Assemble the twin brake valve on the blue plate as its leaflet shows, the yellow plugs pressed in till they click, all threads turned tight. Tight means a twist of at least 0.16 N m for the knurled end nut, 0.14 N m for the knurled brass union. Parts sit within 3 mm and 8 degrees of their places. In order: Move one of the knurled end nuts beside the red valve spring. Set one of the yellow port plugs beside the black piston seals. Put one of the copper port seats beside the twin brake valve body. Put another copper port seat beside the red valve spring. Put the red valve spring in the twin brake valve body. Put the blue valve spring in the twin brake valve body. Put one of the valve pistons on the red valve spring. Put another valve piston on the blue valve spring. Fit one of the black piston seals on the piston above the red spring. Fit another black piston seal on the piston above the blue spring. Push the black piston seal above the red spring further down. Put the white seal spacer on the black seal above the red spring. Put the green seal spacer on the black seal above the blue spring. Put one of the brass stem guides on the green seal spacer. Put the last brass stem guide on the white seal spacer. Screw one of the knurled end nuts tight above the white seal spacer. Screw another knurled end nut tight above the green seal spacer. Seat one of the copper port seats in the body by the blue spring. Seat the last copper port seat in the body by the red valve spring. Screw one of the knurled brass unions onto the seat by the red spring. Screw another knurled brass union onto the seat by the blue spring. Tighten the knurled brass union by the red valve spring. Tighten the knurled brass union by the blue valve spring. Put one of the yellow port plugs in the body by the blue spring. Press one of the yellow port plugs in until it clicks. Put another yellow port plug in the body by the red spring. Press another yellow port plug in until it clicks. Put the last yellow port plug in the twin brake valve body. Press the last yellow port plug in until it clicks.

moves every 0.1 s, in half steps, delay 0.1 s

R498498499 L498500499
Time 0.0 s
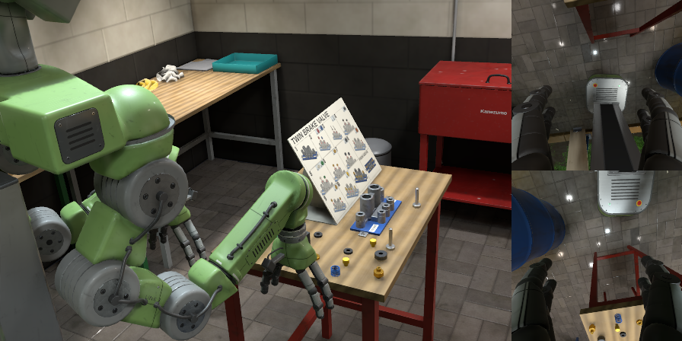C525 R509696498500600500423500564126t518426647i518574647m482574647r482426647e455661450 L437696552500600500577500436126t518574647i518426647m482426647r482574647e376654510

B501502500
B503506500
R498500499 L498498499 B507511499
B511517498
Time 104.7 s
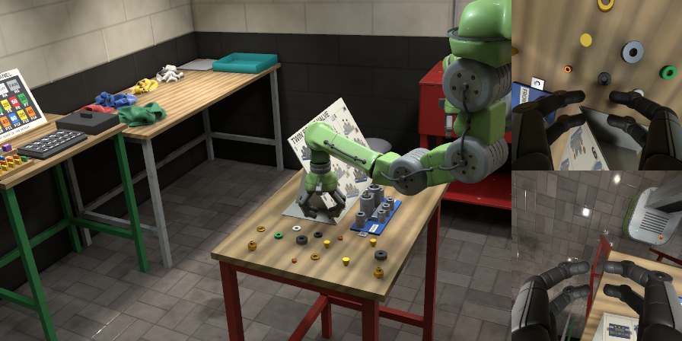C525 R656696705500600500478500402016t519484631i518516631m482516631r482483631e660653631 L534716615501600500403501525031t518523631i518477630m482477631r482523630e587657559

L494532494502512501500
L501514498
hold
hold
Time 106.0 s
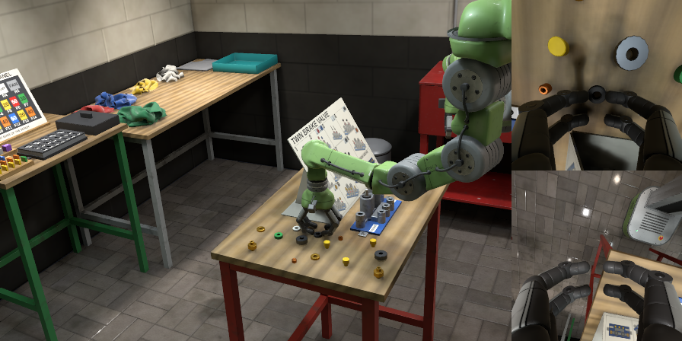C525 R656696705500600500478500402016t519484631i518516631m482516631r482483631e660653631 L531727613500600500406500533020t518518631i518482631m482483631r482518630e586660559

Lt500499498i500504498m500502498r500498498
Lt500495498i500506497m500505497r500496497
Li500506498r500495498
Lt500495498i500507497m500505498
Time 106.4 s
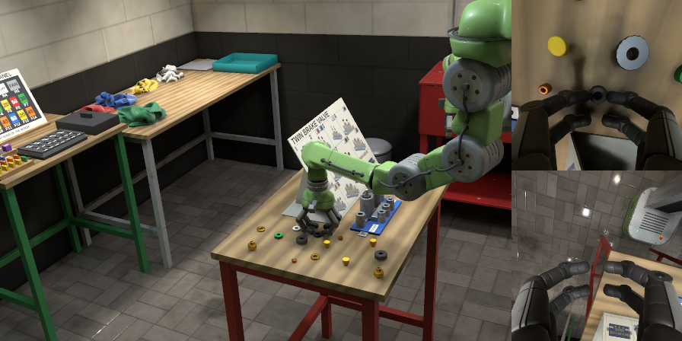C525 R656696705500600500478500402016t519484631i518516631m482516631r482483631e660653631 L531727613500600500406500533020t518519630i518483630m482486629r482514629e586660559

Lt500495498i500508497m500503499r500497499
Lm500502500r500498500
hold
hold
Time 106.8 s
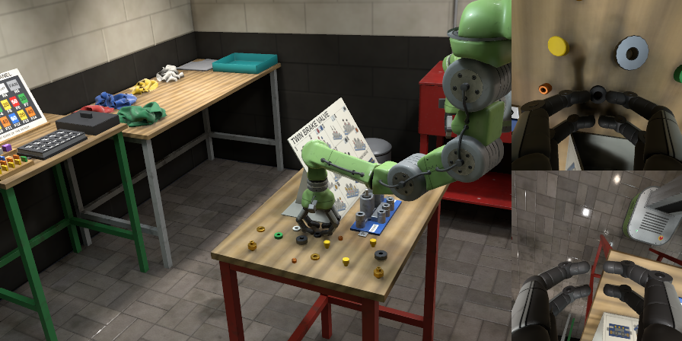C525 R656696705500600500478500402016t519484631i518516631m482516631r482483631e660653631 L531727614499600500406500534019t518518631i518484630m482491628r482510628e586660559

hold
L506472496500498500500
L516446491501494498500
L545434474503486499500
L573438456500476500500
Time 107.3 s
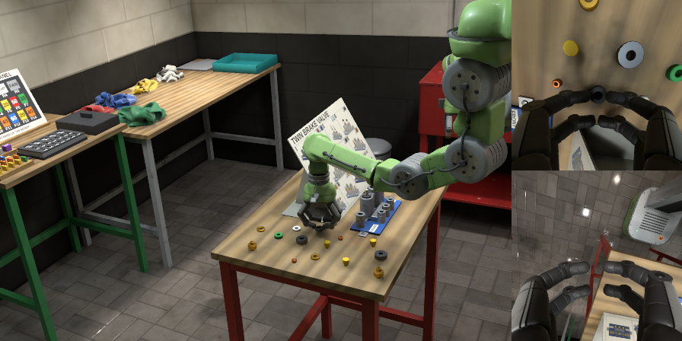C525 R656696706500600500478500402016t519484631i518516631m482516631r482483631e660653631 L534720612500600500405500530019t518518631i518484630m482491628r482509628e587659558

L593454446500468500500
L600468444498464499500
L603472462499454497500
L599466491499444497500
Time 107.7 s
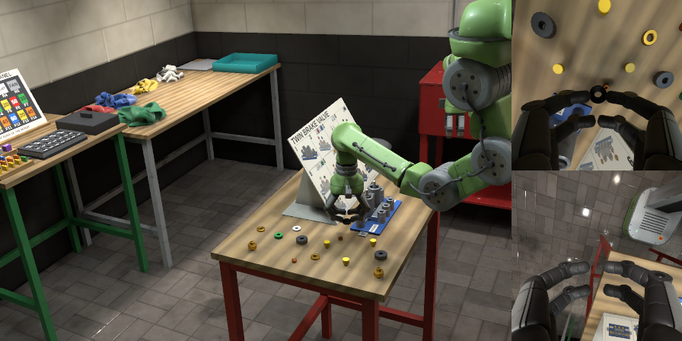C525 R657696705500600500478500402016t519484631i518516631m482516631r482483631e660653631 L553710602499600501400499507019t518518631i518484630m482491628r482509628e601661545

L579462534499434497500
L556460575499430497500
L537462600499432497500
L523464610501436498500
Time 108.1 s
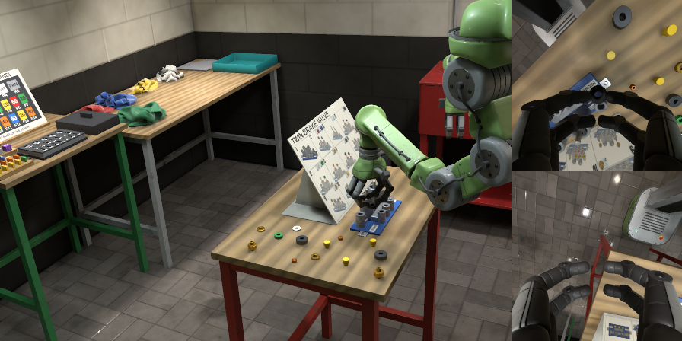C525 R656696705500600500478500402016t519484631i518516631m482516631r482483631e660653631 L569702611499600500409499459019t518518631i518484630m482491628r482509628e605661544

L516462612503438499500
L514464609503440499500e475472595
L514480598503446499500e481472584
L512500581503454499500e489484568
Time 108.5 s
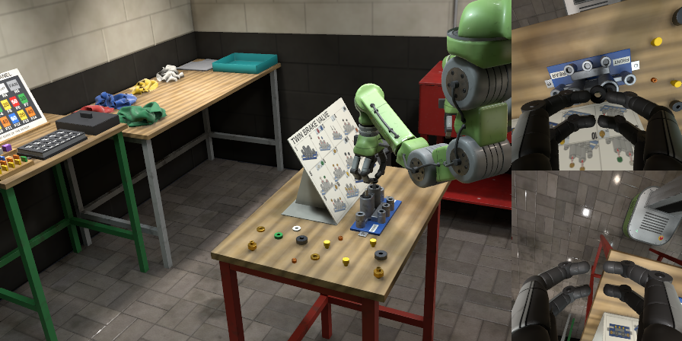C525 R656696706500600500478500402016t519484631i518516631m482516631r482483631e660653631 L572695636500600499436499423019t518518631i518484630m482491628r482509628e599656564

Re500494500 L508516549502470501500
L503522520502488501500
L499516502
hold
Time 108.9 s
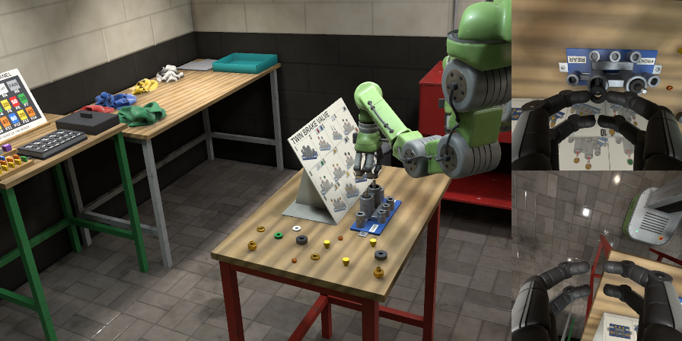C525 R656696706500600500478500402016t519484631i518516631m482516631r482483631e660652631 L574699645500600499451499413019t518518631i518484630m482491628r482509628e598655575

hold
L501498498502500501500
hold
hold
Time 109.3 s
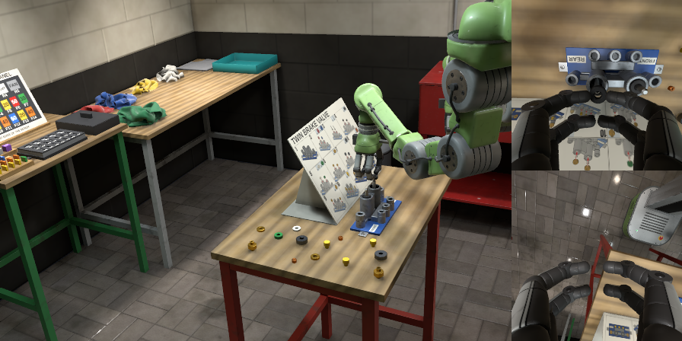C525 R656696705500600500478500402016t519484631i518516631m482516631r482483631e660652631 L573699645499600500451500413019t518518631i518484630m482491628r482509628e598655574

hold
hold
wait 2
L502498494
hold
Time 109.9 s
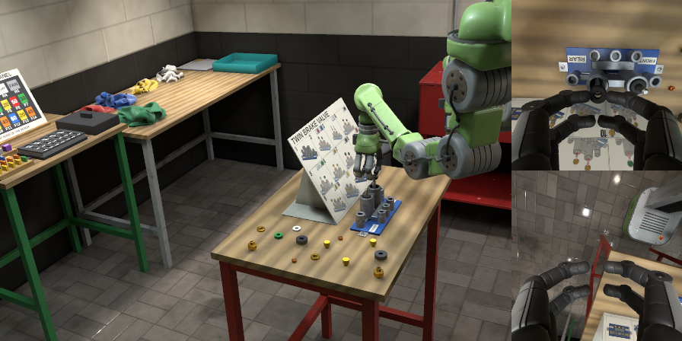C525 R656696705500600500478500402016t519484631i518516631m482516631r482483631e660652631 L574699645499600500451500413019t518518631i518484630m482491628r482509628e598656574

hold
hold
L501510496
L503522497
L503528497
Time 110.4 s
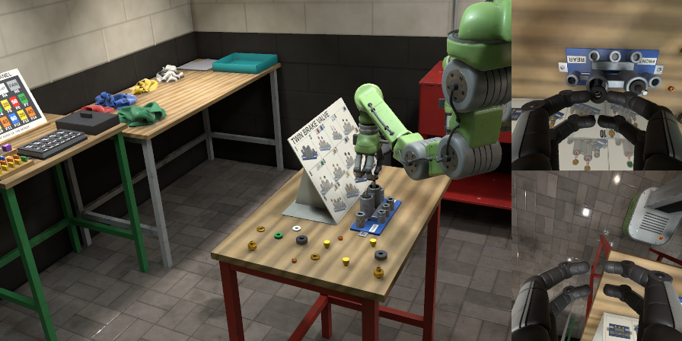C525 R656696705500600500478500402016t519484631i518516631m482516631r482483631e660652631 L574700645499600500451500413019t518518631i518484630m482491628r482509628e598656574

L501526498
L501522498
L501514496501498498500t500496498i500506498
L501506496501496498500t500499499i500502499
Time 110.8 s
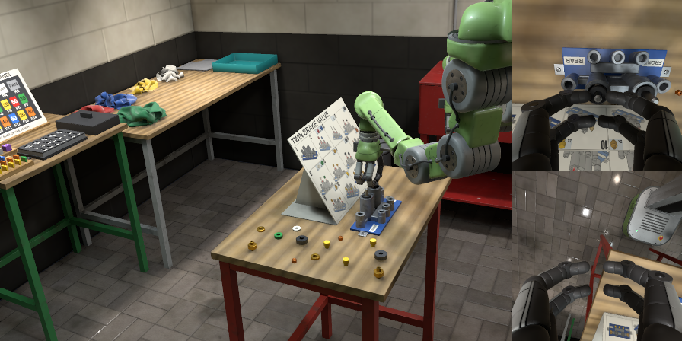C525 R656696705500600500478500402016t519484631i518516631m482516631r482483631e660652631 L574706645500600500451500413019t518518631i518484631m482491628r482509628e598659573

L501500496500494500500t500501500i500499500m500499500r500501500
Lt500502500m500498500r500502500
Lt500502500i500498500m500497500r500503500
Lt500504500i500495500m500491501r500508501
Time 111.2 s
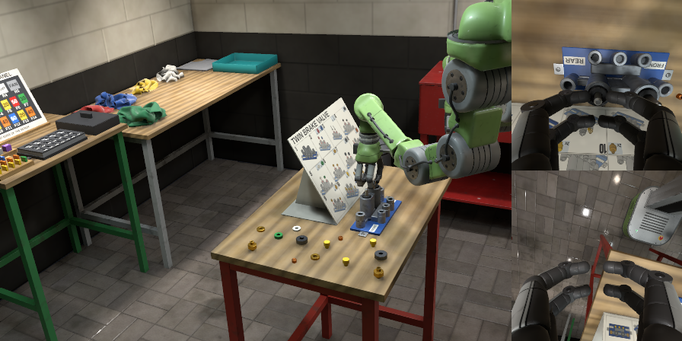C525 R656696705500600500478500402016t519484631i518516631m482516631r482483631e660652631 L574707645500600500453500411020t518519631i518484631m482491628r482510628e598659573

L499500497t500503500i500495500m500490502r500510502
Lt500501500m500491502
hold
L501494496r500502501
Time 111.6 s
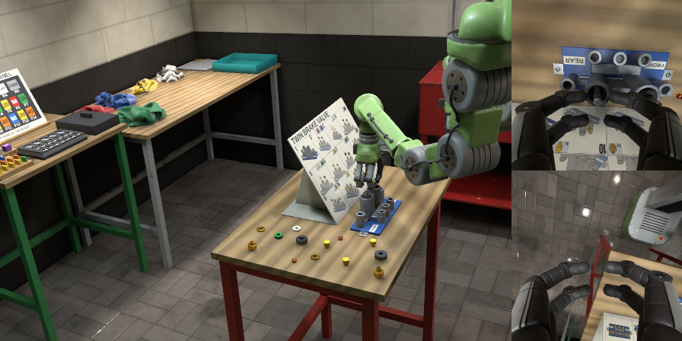C525 R656696705500600500478500402016t519484631i518516631m482516631r482483631e660652631 L574707645500600500453500411028t518523631i518479631m482481629r482519630e598659573

L501476496
L497456490502494501500m500499501r500501501
L490446475502480501500
L482448460500468500500
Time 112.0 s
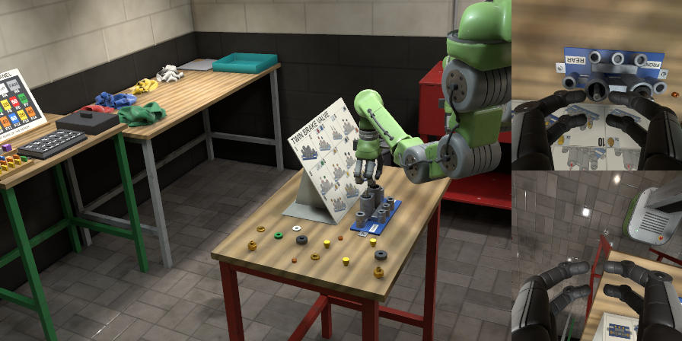C525 R656696706500600500478500402016t519484631i518516631m482516631r482483631e660652631 L574702644500600500455500411028t518522631i518478631m482479630r482521630e598658573

L479466457498466499500
L479486458498468499500
L477506456498464499500e500504470
L475520451500460500500e501510462
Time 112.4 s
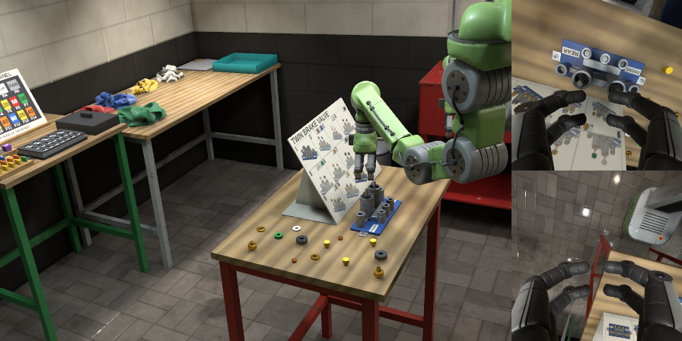C525 R656696705500600500478500402016t519484631i518516631m482516631r482483631e660652631 L569695636500600500477500403028t518522631i518478631m482478631r482521631e597656568

L479540457500466500500
L487552470500476500500
L493544485500486500500
L498530493
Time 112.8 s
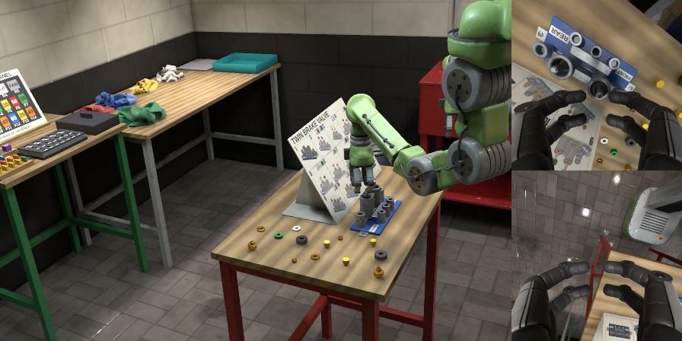C525 R656696705500600500478500402016t519484631i518516631m482516631r482483631e660652631 L565703628500600500502500400028t518522631i518478631m482478631r482521631e598661561

L501518496
L501510498t500497500i500503500m500503500r500497500
L501502498t500494500i500505500m500505500r500495500
Li500505500m500505500r500495500
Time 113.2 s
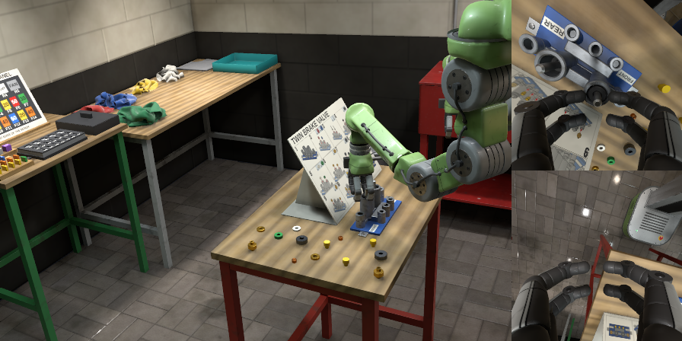C525 R656696706500600500478500402016t519484631i518516631m482516631r482483631e660652631 L564708627500600500504500400027t518522631i518479631m482479631r482521631e598663560

L501500496i500504500m500504500
Lt500501499i500502499m500502499r500498499
Lt500499498i500505497m500504497r500496497
hold
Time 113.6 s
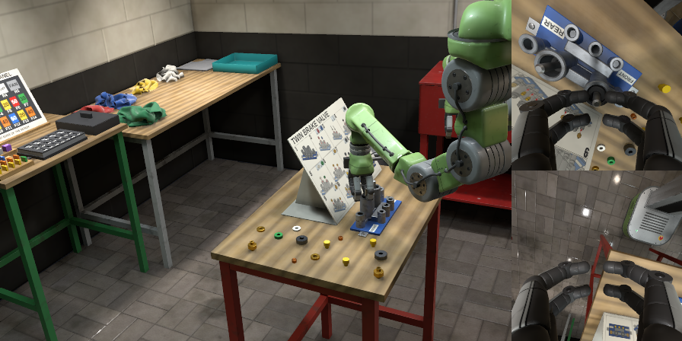C525 R656696705500600500478500402016t519484631i518516631m482516631r482483631e660652631 L565708627500600500504500400020t518518630i518483631m482484630r482516630e598663560

Lt500497499i500505498m500504498r500496498
Li500504500m500503500r500497500
Lt500497499i500503499r500497500
Lt500499501i500497502m500496503r500504503
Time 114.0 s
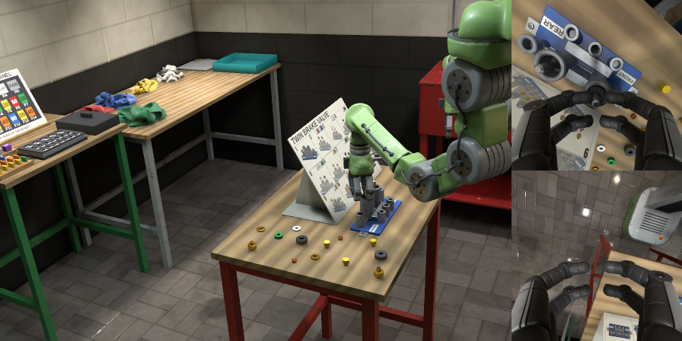C525 R656696705500600500478500402016t519484631i518516631m482516631r482483631e660652631 L565708627500600500504500400014t518517630i518487629m482488628r482511628e598663560

Li500496502
Lt500499501r500504502
Li500497501
Li500497502
Lt500498500
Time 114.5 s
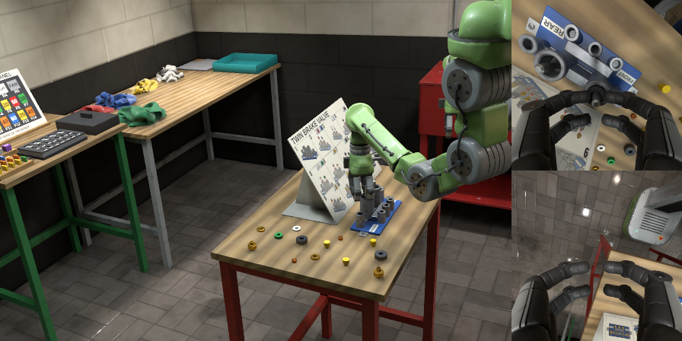C525 R656696705500600500478500402016t519484631i518516631m482516631r482483631e660652631 L565708627500600500504500400016t518516631i518484630m482484631r482515631e598663560

L501500496
Li500499501
L501502496
hold
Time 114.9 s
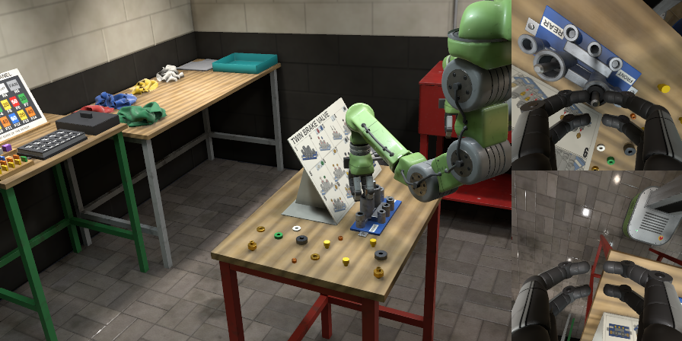C525 R656696705500600500478500402016t519484631i518516631m482516631r482483631e660652631 L565707627500600500504500400017t518515631i518483631m482484631r482515631e598663560

Lt500499499i500501500
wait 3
Li500501500
hold
hold
L501498498i500501500
L500496500i500503500m500503500r500497500
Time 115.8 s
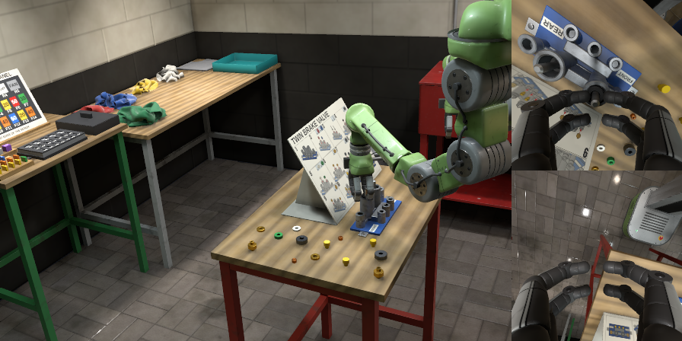C525 R656696705500600500478500402016t519484631i518516631m482516631r482483631e660652631 L565708627500600500504500400016t518515631i518484631m482484631r482515631e598663560

Lt500501500i500505500m500505500r500495500
Lt500500499i500505500m500505500r500495500
Lt500499500i500505500m500505500r500495500
Lt500499500i500500499m500505500r500495500
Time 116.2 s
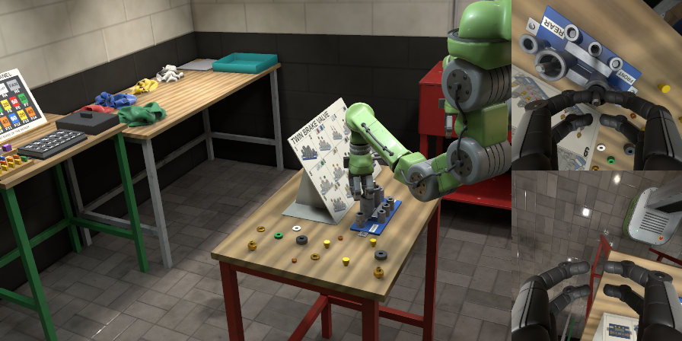C525 R656696705500600500478500402016t519484631i518516631m482516631r482483631e660652631 L564707627500600500504500400013t518516631i518487631m482488631r482511631e598663560

Lm500505500r500495500
Lt500498499i500502499m500501499r500499499
Lt500496498i500506497m500503497r500497497
Lt500495497i500509496m500505496r500495496
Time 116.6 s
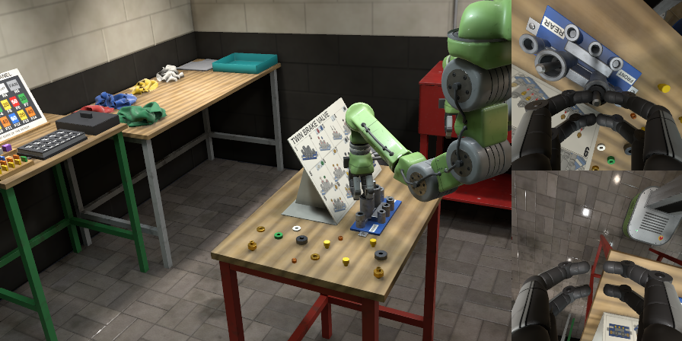C525 R656696705500600500478500402016t519484631i518516631m482516631r482483631e660652631 L564707627500600500504500400013t518516631i518487631m482493631r482507631e598663560

hold
Lt500494497i500508497m500505498r500495498
Li500507497
hold
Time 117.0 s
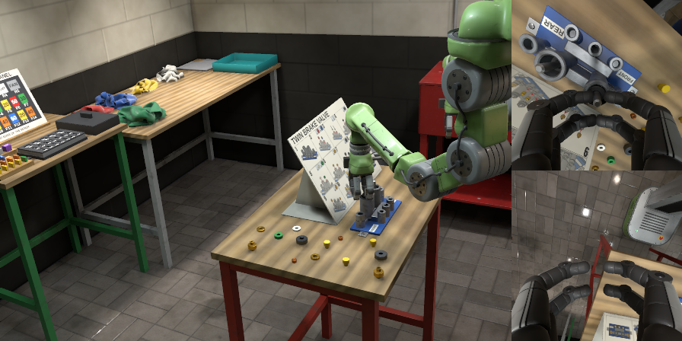C525 R656696705500600500478500402016t519484631i518516631m482516631r482483631e660652631 L564707627500600500504500400011t518516631i518489630m482494629r482506629e598663560

L499500496
L500500494
L502500494
L503500499
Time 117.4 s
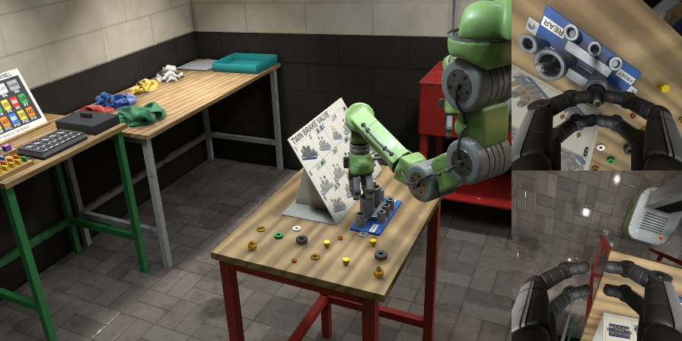C525 R656696705500600500478500402016t519484631i518516631m482516631r482483631e660652631 L564707627500600500504500400011t518516631i518489631m482494630r482506630e598663560

L504500501
L501500503
L499500502
L499498502
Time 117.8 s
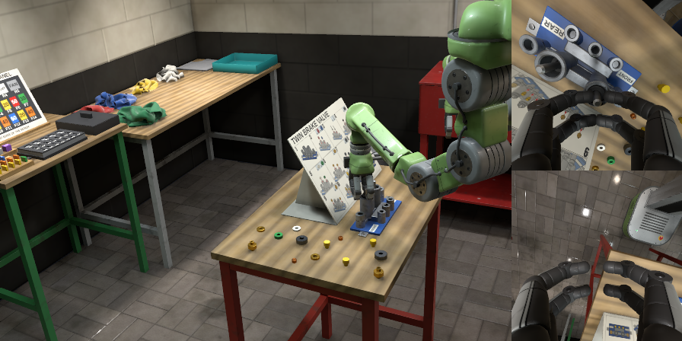C525 R656696705500600500478500402016t519484631i518516631m482516631r482483631e660652631 L565707627500600500504500400011t518516631i518489631m482494630r482506630e598663560

L497498501
L496498499
L497498497
L498500495499500502500
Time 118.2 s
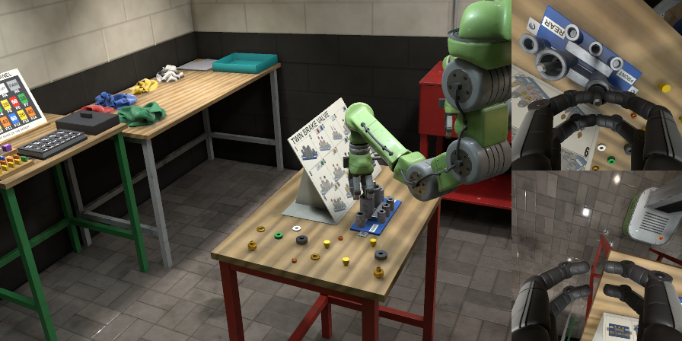C525 R656696705500600500478500402016t519484631i518516631m482516631r482483631e660652631 L564707627500600500504500400011t518517632i518490631m482494630r482506630e598663560

L500500494
L502498494t500493496i500506498
L504500495
L505500498
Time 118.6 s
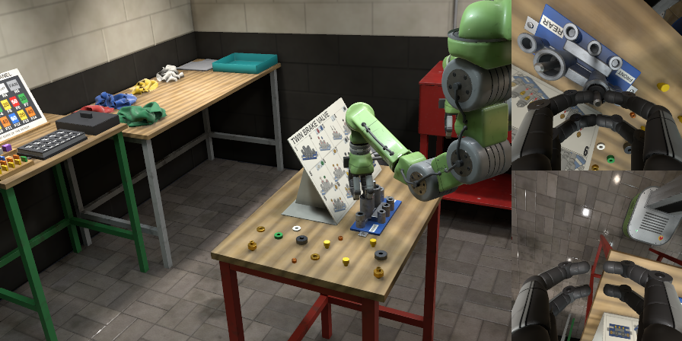C525 R656696706500600500478500402016t519484631i518516631m482516631r482483631e660652631 L564707627500600500504500400011t518516631i518489631m482494630r482506630e598663560

L503500499
L500500500
L498500499
hold
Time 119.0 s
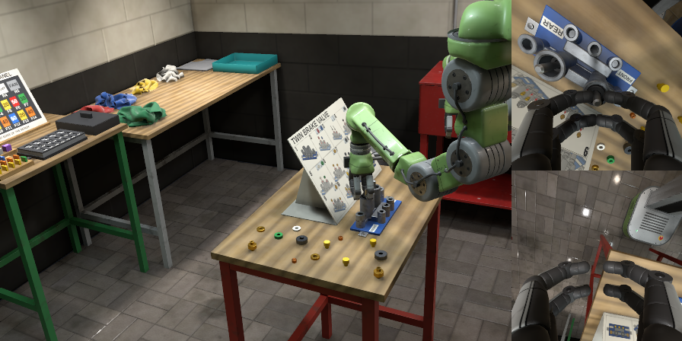C525 R656696705500600500478500402016t519484631i518516631m482516631r482483631e660652631 L565707627500600500504500400011t518516631i518489631m482494630r482506630e598663560

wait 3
Lt500497498i500504499m500502499r500498499
Lt500501500i500501500m500501500r500499500
L501498498i500499500m500499500r500501500
L501496498t500502500i500498500m500498500r500502500
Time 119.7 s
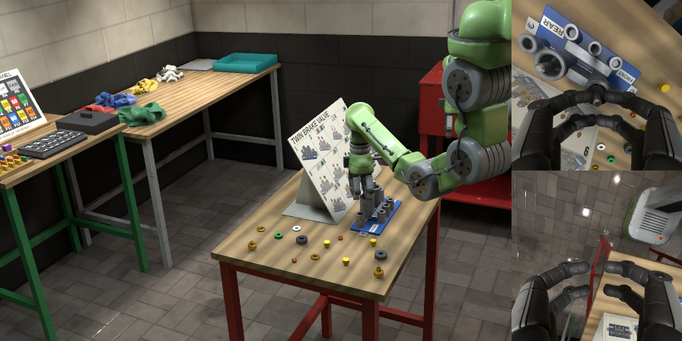C525 R656696705500600500478500402016t519484631i518516631m482516631r482483631e660652631 L564707627500600500504500400012t518516631i518489631m482493630r482506630e598663560

Lt500502500i500497500m500498500r500502500
L501496496t500503500i500497500m500497500r500503500
L501496496t500506499i500492499m500489500r500512500
Li500491499m500487500r500513500
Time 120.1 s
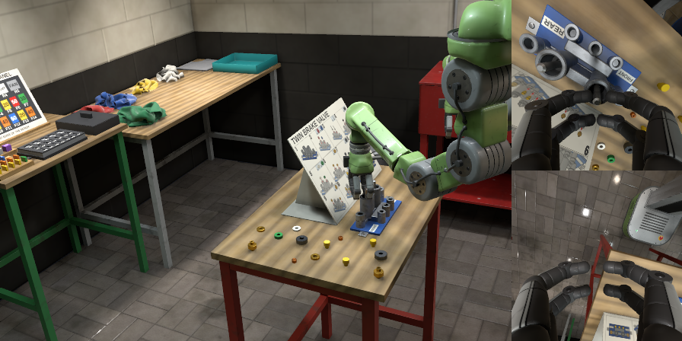C525 R656696705500600500478500402016t519484631i518516631m482516631r482483631e660652631 L564707627500600500504500400017t518519631i518486631m482491630r482509630e598663560

Lt500502499
hold
Lt500499500r500502500
L501494498m500499500r500502500
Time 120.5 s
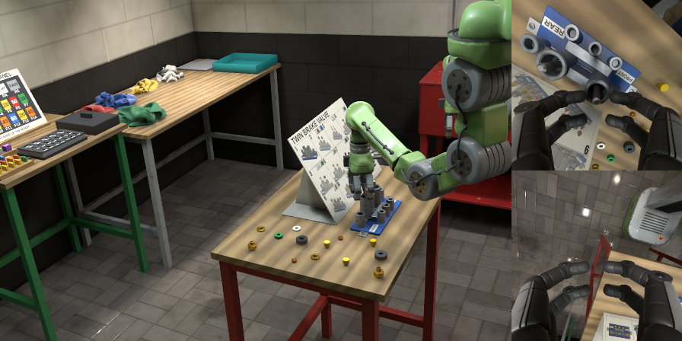C525 R656696705500600500478500402016t519484631i518516631m482516631r482483631e660652631 L564707627500600500504500400030t518523630i518478630m482479630r482521630e598663560

L498474495m500499500
L489456488501504498500
L470460472501512498500
L446478455500520500500
